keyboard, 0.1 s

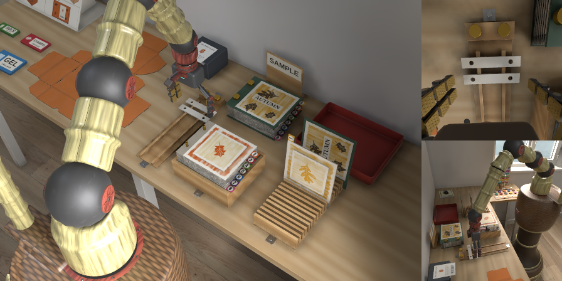R -153 1248 1253, 0 100 0, 78 0 -62, 132. Base. Camera 2075, -6 75 66, 100 8 0

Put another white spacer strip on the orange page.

> f4 w1
